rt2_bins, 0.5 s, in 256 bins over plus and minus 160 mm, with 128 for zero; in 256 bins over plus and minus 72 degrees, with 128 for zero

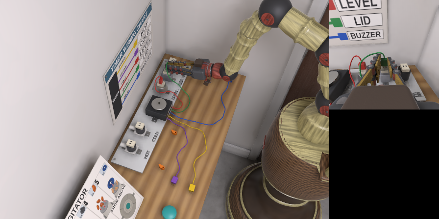R 695 -195 109, 96 -9 -25, -10 -99 -2, 21. Camera 416 908 1385, 15 -55 -82, -96 -27 0

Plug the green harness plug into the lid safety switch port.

0 128 128 125 128 128 128 255
